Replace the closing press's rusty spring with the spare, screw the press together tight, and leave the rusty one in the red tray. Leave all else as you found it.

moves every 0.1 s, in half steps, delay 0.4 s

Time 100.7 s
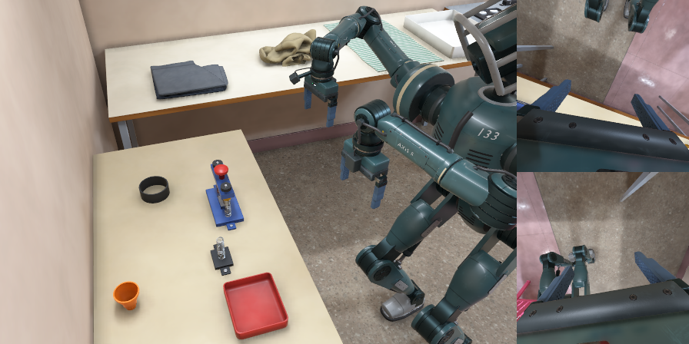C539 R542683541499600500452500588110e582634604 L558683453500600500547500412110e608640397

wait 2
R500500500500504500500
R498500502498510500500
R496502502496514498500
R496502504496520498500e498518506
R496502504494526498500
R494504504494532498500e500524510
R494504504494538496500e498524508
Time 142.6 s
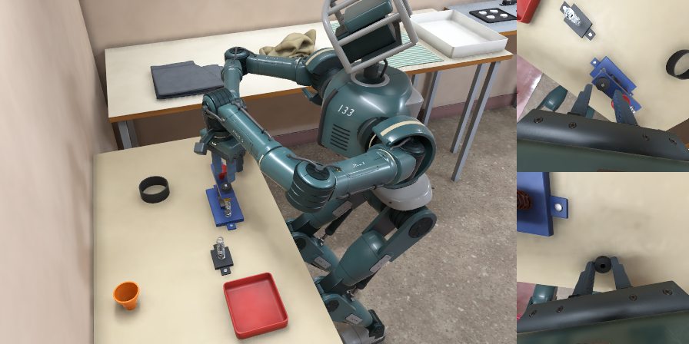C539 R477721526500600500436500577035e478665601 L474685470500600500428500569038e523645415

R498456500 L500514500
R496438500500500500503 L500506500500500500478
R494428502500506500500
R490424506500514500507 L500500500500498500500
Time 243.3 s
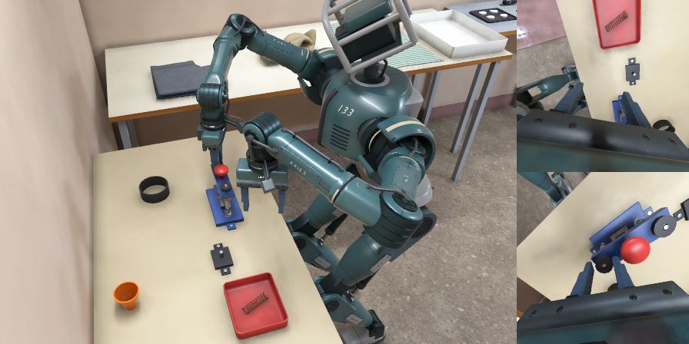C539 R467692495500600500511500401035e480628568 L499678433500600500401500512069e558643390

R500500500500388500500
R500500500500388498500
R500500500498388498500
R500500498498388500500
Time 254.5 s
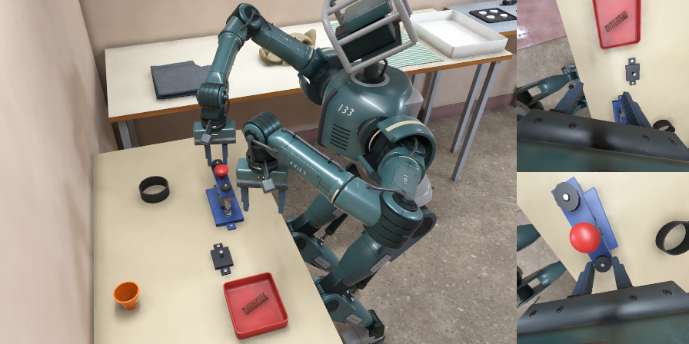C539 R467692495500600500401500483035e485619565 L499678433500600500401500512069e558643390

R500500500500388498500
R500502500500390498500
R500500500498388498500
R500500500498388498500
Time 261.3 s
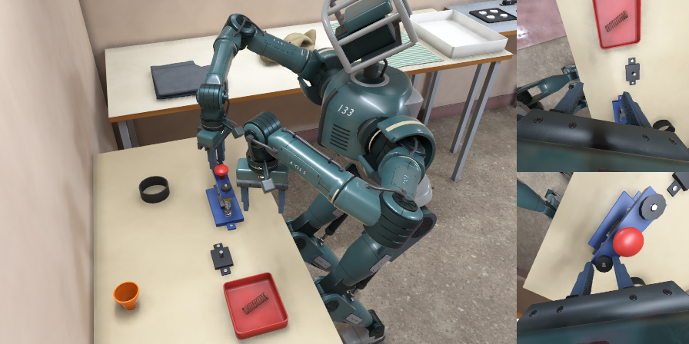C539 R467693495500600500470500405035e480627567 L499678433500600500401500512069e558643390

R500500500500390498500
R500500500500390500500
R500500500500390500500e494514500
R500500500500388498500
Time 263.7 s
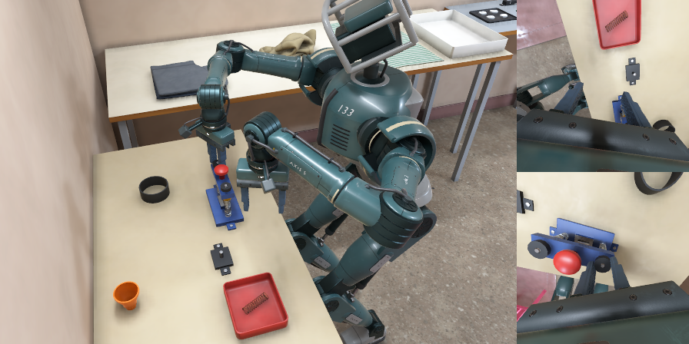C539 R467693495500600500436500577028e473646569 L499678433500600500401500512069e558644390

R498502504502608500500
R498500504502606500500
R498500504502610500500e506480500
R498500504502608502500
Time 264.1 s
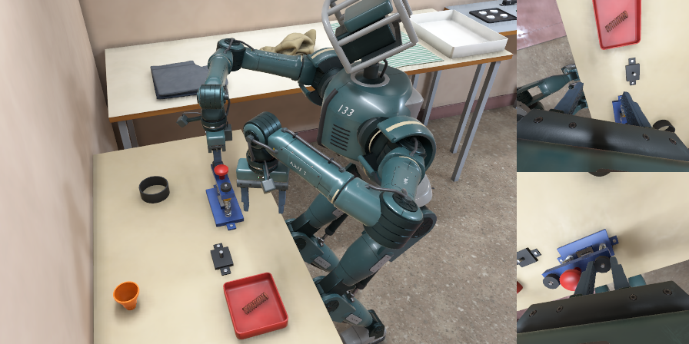C539 R467693495500600500495500600027e474644569 L499678433500600500401500511069e558643390

R500500504502606502500
R500502506502608500500
R500502506502610500500
R500502506502608500500e508478498
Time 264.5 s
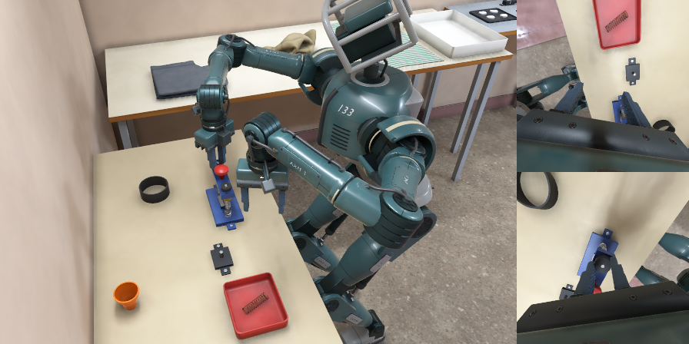C539 R467693494500600499575500567027e475640569 L499678433500600500401500511069e558644390

R500502506502608500500
R500502506504608500500
R500500506504606500500
R500502506502602500500
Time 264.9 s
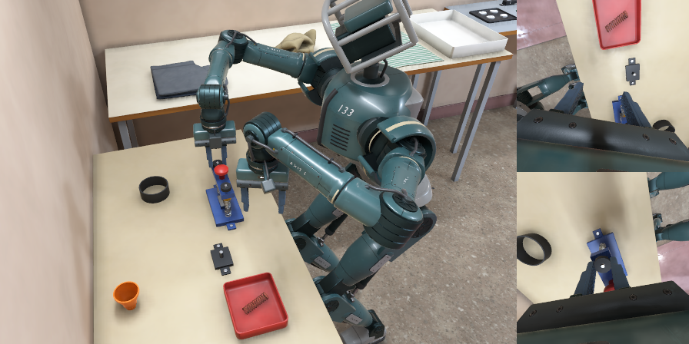C539 R467693494500600499600500493027e476636569 L499678433500600500401500511069e558644390

R500502506502594500500
R502502506502586500500e510478496
R502502506502578500500
R500502504502566500500
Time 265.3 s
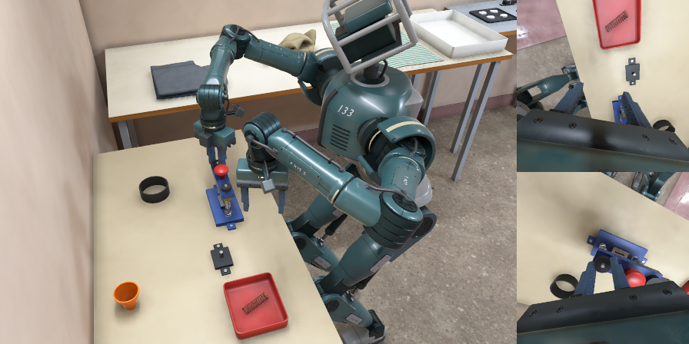C539 R466693494500600499567499426027e478633569 L499678433500600500401500512069e558644390

R496502504502556500500
R496502504502536500500
hold
hold
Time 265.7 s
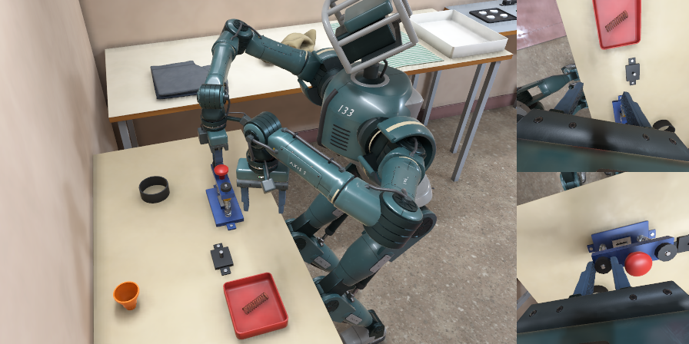C539 R467693495500600499522499402029e479630568 L499678433500600500401500512069e558644390

R496500504502502500510
R496500504502502500507
hold
hold
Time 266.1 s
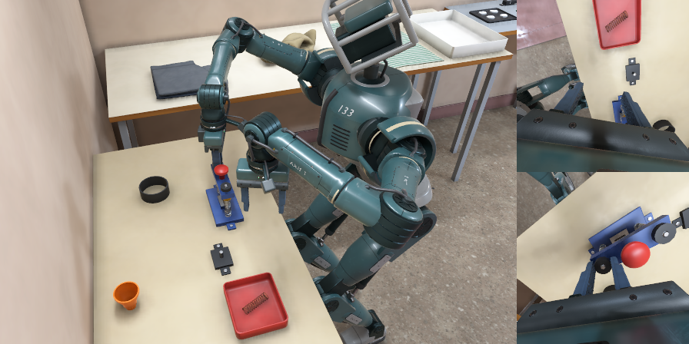C539 R467693494500600499497499400029e480629568 L499678433500600500401500512069e558644390

hold
R500490500
R500478500
R500460502
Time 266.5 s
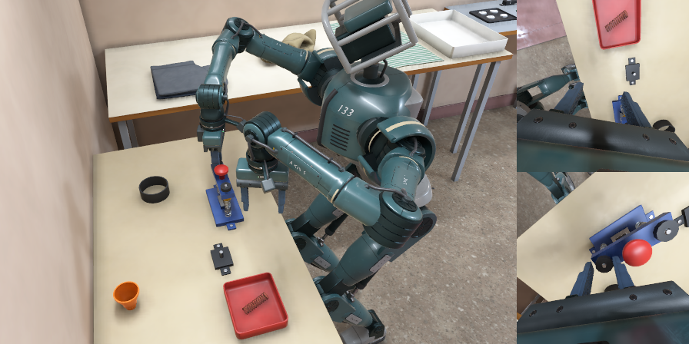C539 R466693495500600500496500400036e480629568 L499678433500600500401500512069e558644390

R500448510500500500509
R504452536
R507464564500500500519
R508476586
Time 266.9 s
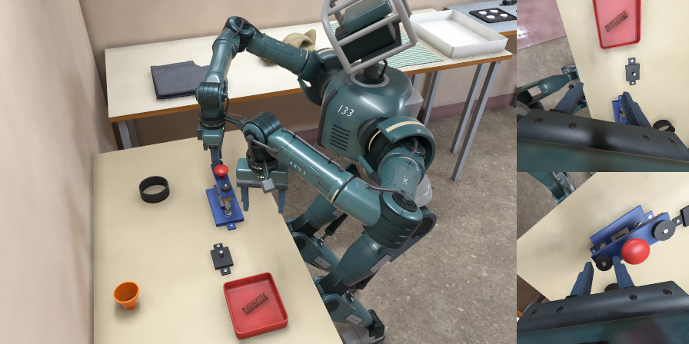C539 R467691495500600500496500400036e480628568 L499678433500600500401500512069e558644390

R508484598500500500510
R508488596e522498589
R508490584502500500505
R507490566
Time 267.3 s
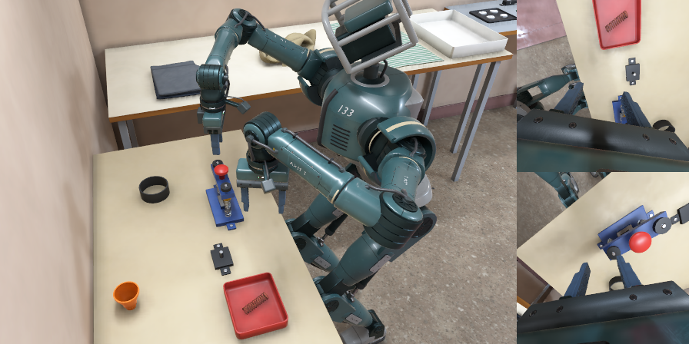C539 R468680505500600500496500400055e483624581 L499678433500600500401500512069e558644390

R504492552
R502496536
R501498522
R500498510
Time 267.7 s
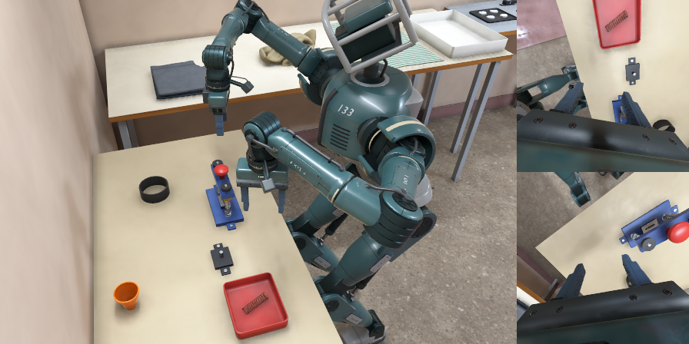C539 R469678522499600500496500400069e487624595 L499678433500600500401500512069e558643390

hold
hold
hold
L496500506500496500500
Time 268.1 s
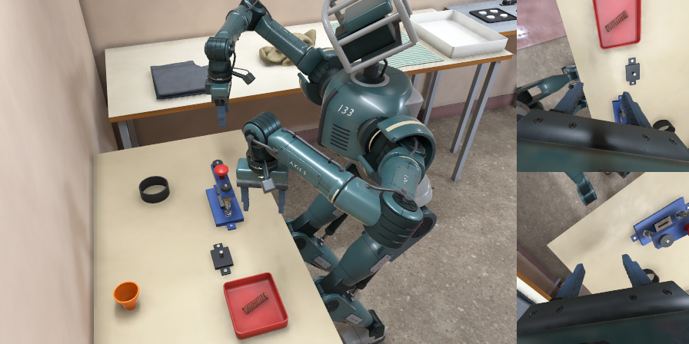C539 R470677531500600500496500400069e489625603 L499678433500600500401500512069e558644390

L493502512500492500496
L485504523500484500500
L477506533500478500495
L470506543500470500500
L466506550500466502495
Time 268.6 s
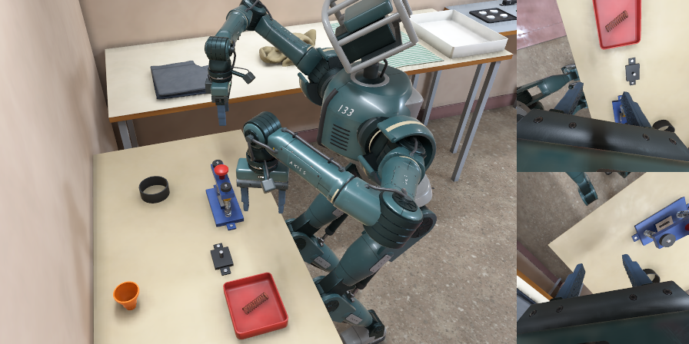C539 R470677531500600500496500400069e489625603 L499678433500600500401500510069e557643390

L462508554500464502500
L463510556500462500494e452482534
L462508554500462500500e454480538
L462506554500462500495
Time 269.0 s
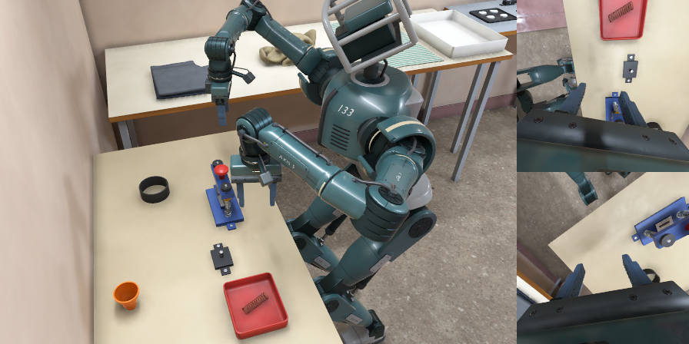C539 R470677531500600500496500400069e489625603 L494679440501600500400501494060e551642393

L462508554500462500500
L464508554500464500496
L468508550500468502500
L470508545500470502500
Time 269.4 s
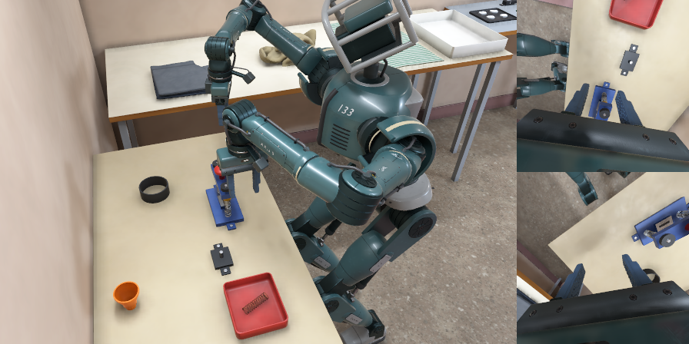C539 R470677531500600500496500400069e489625603 L485681453500600500407500463045e538638403

L476506535500476500500
L481504527500480500497
L489502517500488500500e491492514
L494502510502494502500
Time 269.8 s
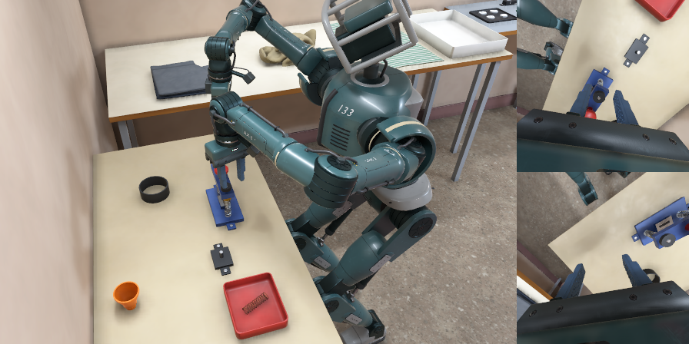C539 R470677531500600500496500400069e489625603 L478683463500600500418500443040e531637410

L496500504
L498500500500498500500
hold
L500500502
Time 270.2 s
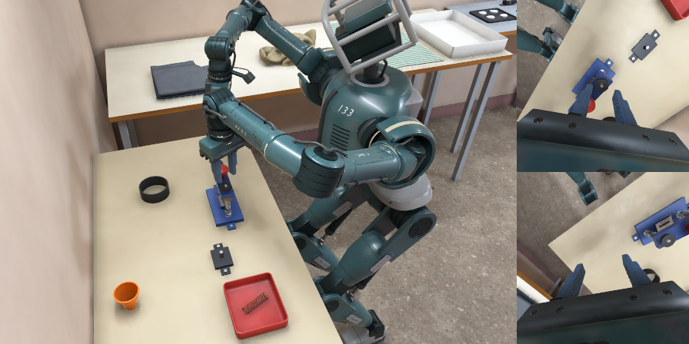C539 R470677531500600500496500400069e489625603 L474684469501600499427500431037e526636415

hold
hold
hold
L500510500
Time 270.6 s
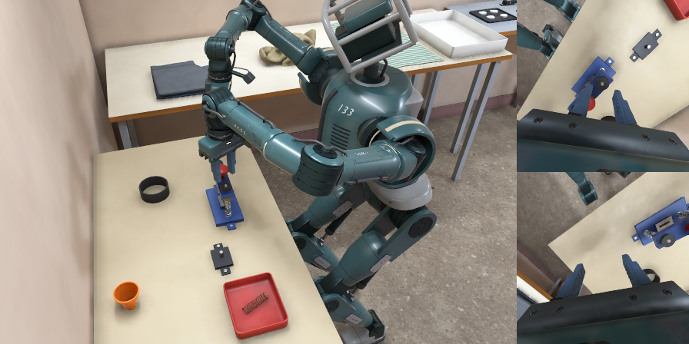C539 R470677531500600500496500400069e489625603 L474684470500600500429500430037e526635416

L502522500
L502534498
L502540498500500500497
L500534500
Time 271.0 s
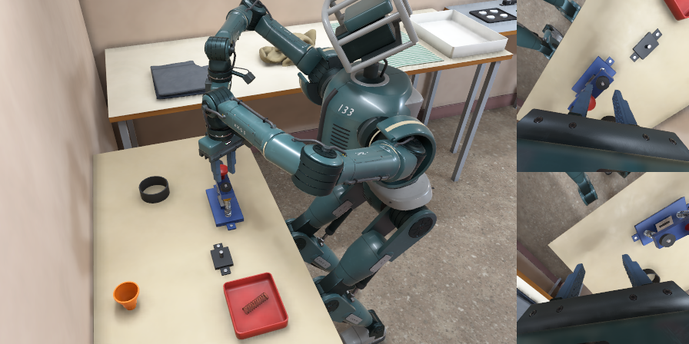C539 R470677531500600500496500400069e489625603 L474684470500600500429500430037e526635416

L500524500
L500514500
hold
L500502500
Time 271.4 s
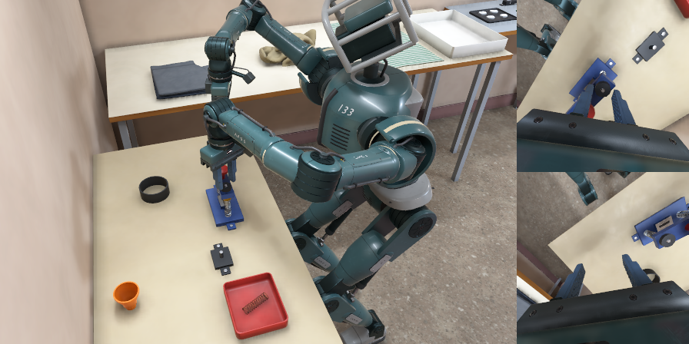C539 R470677531500600500496500400069e489625603 L474691470500600500429500430034e525639415

L500500500500500500480
hold
hold
L500500500
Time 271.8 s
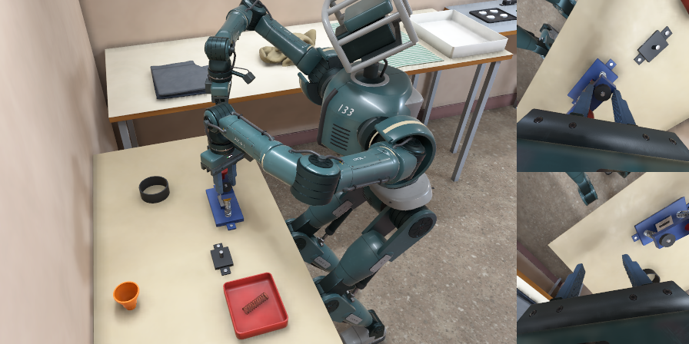C539 R470677531500600500496500400069e489625603 L474694470500600500429500430034e525640414

L500500500500504500500
L500500500500528500500e502498500
L500500500500556500500
L500500500500578500500
L500500500500586500500
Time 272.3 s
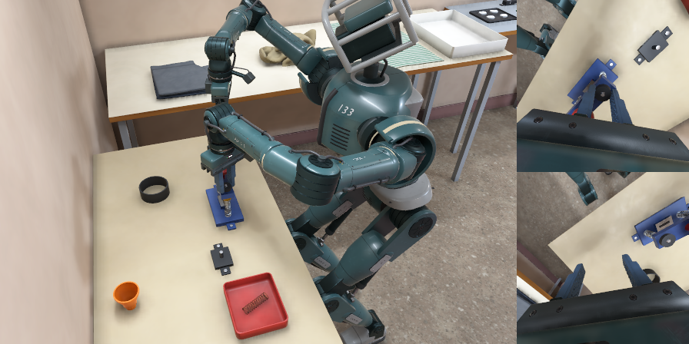C539 R470677531500600500496500400069e489625603 L474694470500600500429500430027e525640414

L500500500500578500500e498504500
L500500500500560500500
L500500500500534500500
hold
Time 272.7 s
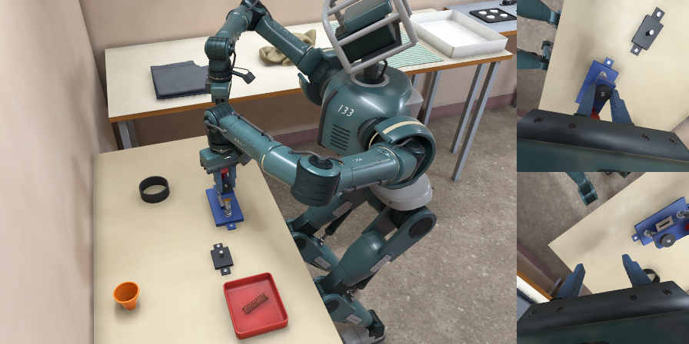C539 R470677531500600500496500400069e489625603 L474694470500600500407500464029e524642414

hold
L500500500500502500510
L500500500500502500508
hold
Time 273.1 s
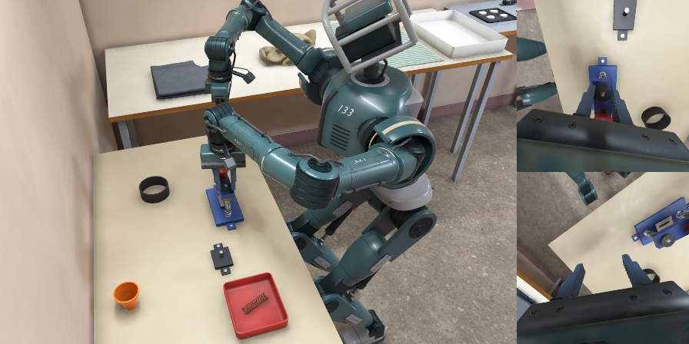C539 R470677531500600500496500400069e489625603 L474694470500600500400500497029e524642414

hold
L500498500
L500490500
L500478500
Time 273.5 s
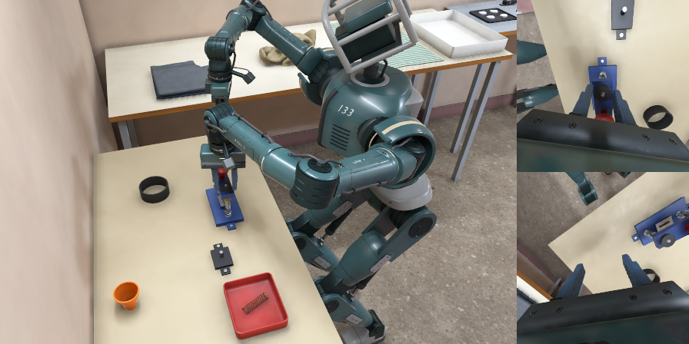C539 R470677531500600500496500400069e489625603 L474694470500600500400500499038e524643414

L502460498
L508448492500500500508
L523452471
L540466448500498500513
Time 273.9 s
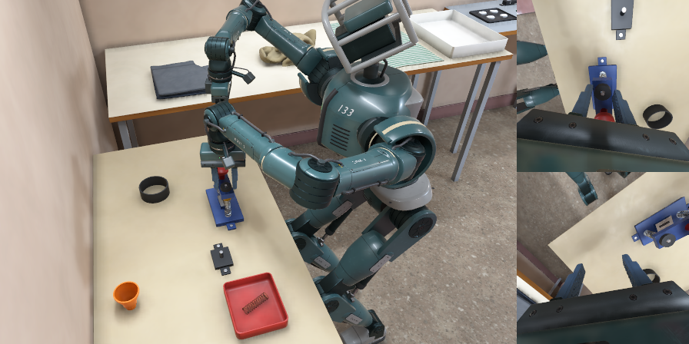C539 R470677531500600500496500400069e489625603 L474692470500600500400500500036e524642414

L553478432e561492443
L561484423500500500510
L559488425
L553490434500500498505
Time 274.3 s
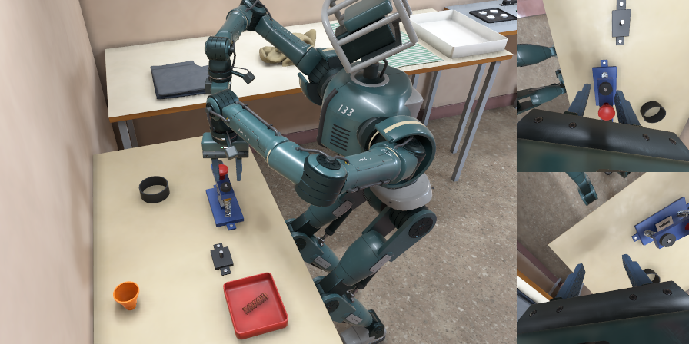C539 R470677531500600500496500400069e489625603 L479682464500600500400500499053e530639409

L544492446
L534494458
L521496473
L513498483
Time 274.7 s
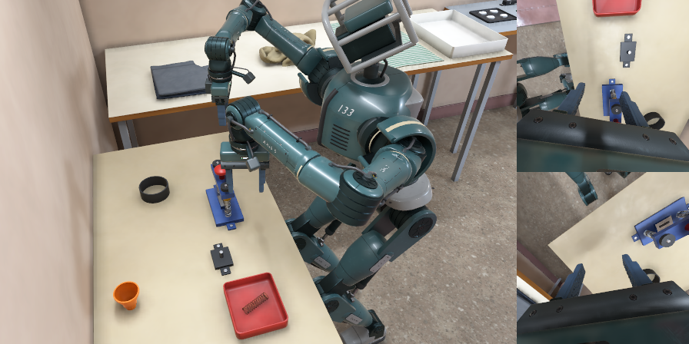C539 R470677531500600500496500400069e489625603 L491679448499600500400499499068e545640397

L506498492
L502498496500500500503
hold
hold
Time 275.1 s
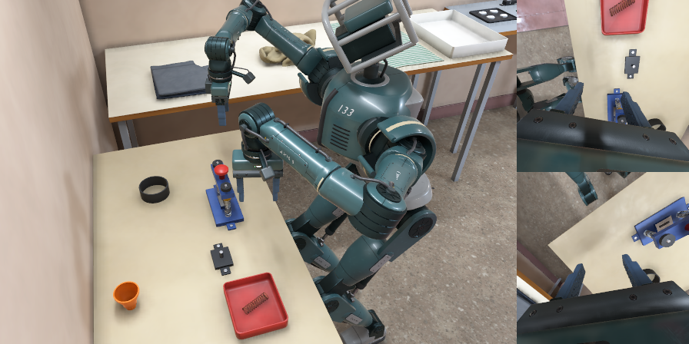C539 R470677531500600500496500400069e489625603 L496678442500600500400500499068e551641393

hold
hold
hold
hold
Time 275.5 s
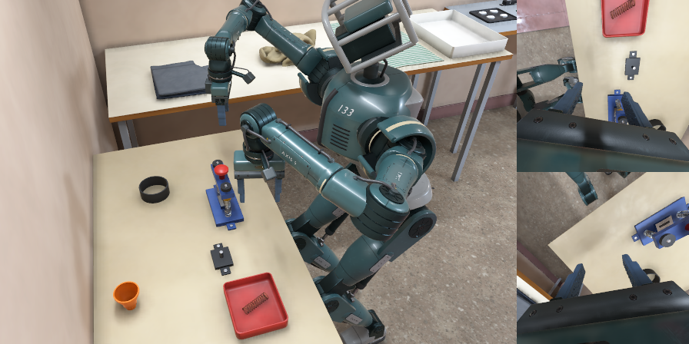C539 R470677531500600500496500400069e489625603 L497678441500600500400500499071e552641393

hold
hold
hold
hold
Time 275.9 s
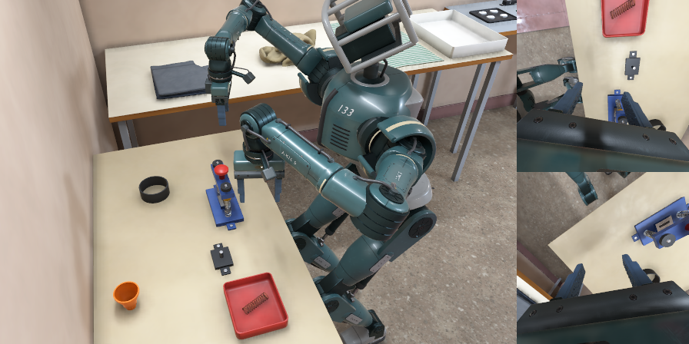C539 R470677531500600500496500400069e489625603 L497678441500600500400500499071e552641393

hold
hold
hold
hold
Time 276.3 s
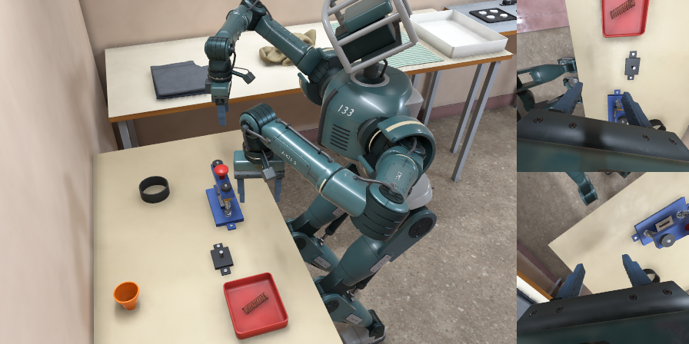C539 R470677531500600500496500400069e489625603 L497678441500600500400500499071e552641393

done
